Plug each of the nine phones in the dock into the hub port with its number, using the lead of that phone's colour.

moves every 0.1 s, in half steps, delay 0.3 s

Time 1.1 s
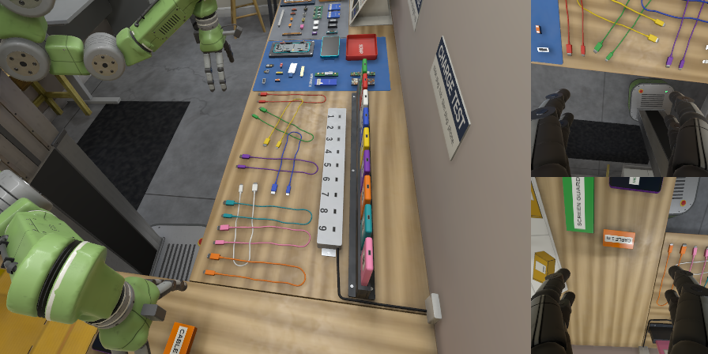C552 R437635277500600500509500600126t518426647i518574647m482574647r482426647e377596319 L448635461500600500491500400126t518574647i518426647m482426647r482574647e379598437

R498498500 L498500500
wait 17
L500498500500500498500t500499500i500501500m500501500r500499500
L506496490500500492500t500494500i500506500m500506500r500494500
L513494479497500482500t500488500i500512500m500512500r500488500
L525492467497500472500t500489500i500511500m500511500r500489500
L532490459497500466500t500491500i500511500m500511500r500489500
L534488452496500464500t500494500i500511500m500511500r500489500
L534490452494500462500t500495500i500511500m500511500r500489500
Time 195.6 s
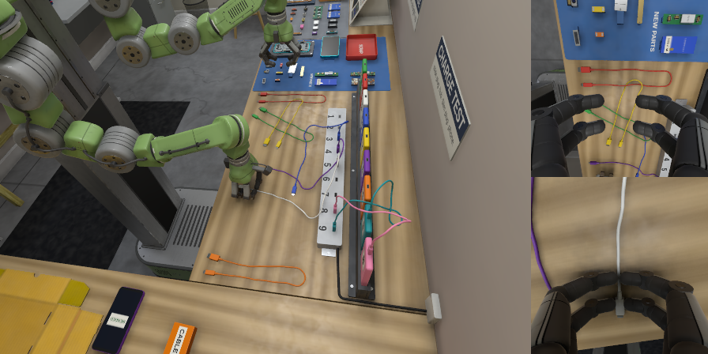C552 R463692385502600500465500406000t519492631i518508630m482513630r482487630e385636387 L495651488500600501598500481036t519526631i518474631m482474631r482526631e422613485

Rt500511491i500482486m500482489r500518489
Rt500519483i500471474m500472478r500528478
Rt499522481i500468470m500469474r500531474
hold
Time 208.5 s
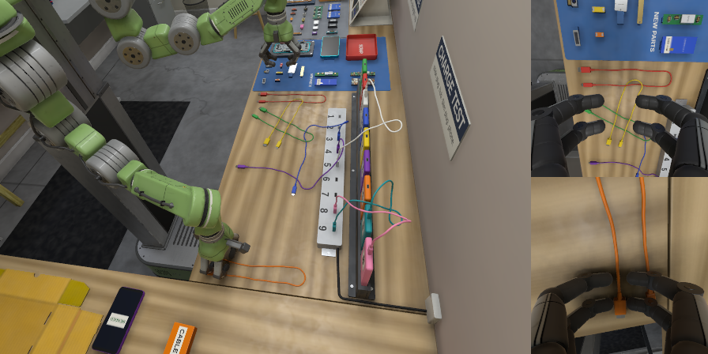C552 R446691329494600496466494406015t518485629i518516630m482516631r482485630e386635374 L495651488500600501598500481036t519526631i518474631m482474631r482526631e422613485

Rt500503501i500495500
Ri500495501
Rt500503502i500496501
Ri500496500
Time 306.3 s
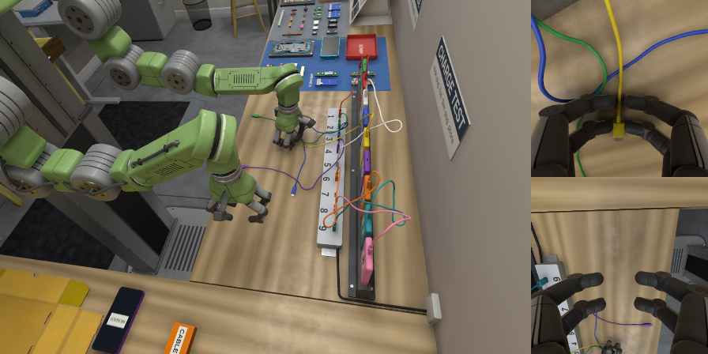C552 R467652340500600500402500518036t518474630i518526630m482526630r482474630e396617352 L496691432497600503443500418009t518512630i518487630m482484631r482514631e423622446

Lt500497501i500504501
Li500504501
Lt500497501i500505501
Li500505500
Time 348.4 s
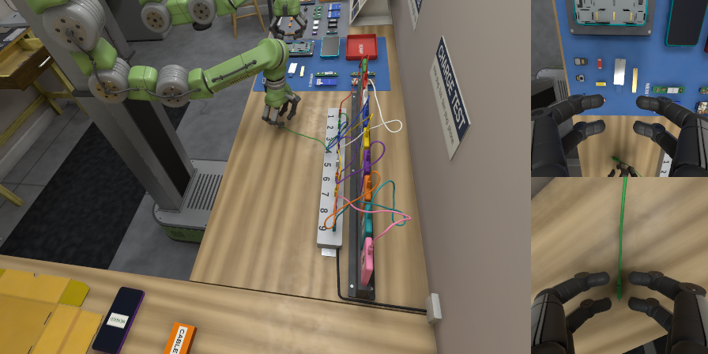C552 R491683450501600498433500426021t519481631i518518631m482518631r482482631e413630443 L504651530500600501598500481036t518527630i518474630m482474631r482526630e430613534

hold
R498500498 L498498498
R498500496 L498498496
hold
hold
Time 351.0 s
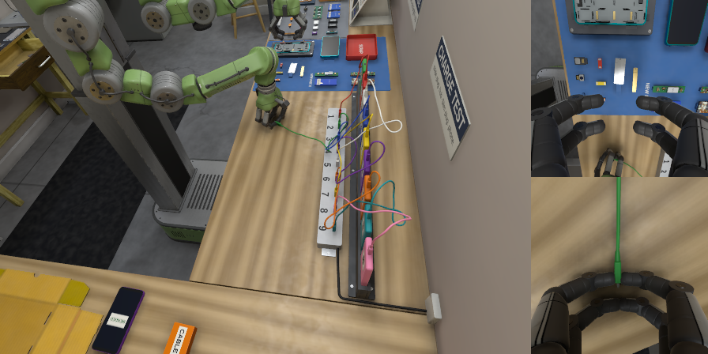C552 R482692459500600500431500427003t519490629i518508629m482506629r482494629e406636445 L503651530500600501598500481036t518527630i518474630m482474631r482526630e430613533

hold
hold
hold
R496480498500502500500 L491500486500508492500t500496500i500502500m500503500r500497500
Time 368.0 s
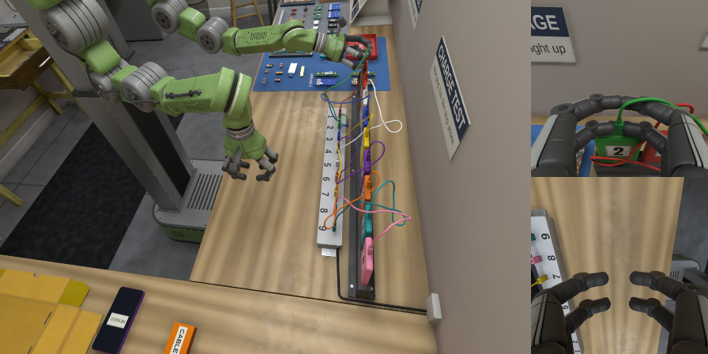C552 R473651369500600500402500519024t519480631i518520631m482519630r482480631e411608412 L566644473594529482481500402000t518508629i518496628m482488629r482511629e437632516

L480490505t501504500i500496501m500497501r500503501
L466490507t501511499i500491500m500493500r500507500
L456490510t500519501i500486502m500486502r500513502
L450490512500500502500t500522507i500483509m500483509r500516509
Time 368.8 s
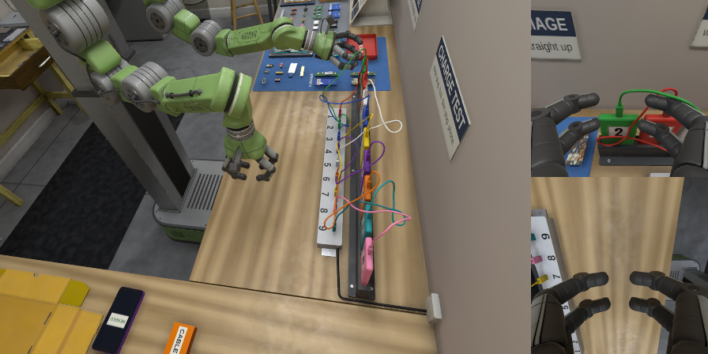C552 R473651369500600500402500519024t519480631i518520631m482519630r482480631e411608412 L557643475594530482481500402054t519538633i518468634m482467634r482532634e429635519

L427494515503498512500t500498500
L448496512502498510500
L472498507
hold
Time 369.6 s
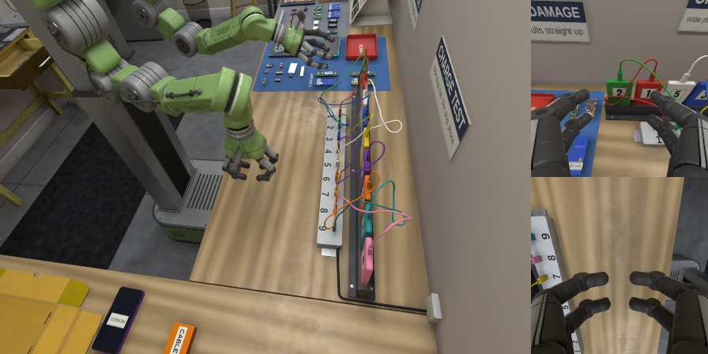C552 R473651369500600500402500519024t519480631i518520631m482519630r482480631e411608412 L533641479590541483482500402079t519548647i518452646m482452647r482548646e411638525

hold
L498500502
hold
hold
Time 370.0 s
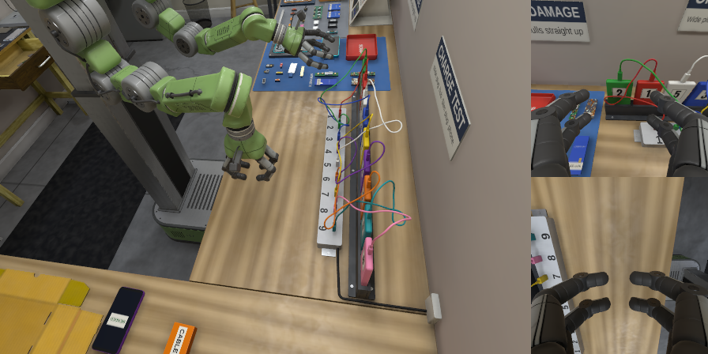C552 R473651369500600500402500519024t519480631i518520631m482519630r482480631e411608412 L533641479590541484482500402079t519548647i518452646m482452647r482548646e411638525

hold
hold
hold
hold
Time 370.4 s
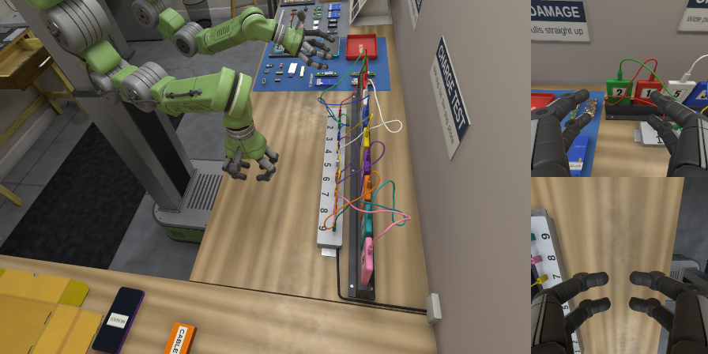C552 R473651369500600500402500519024t519480631i518520631m482519630r482480631e411608412 L533641479590541484482500402079t519548647i518452646m482452647r482548646e411638525

done
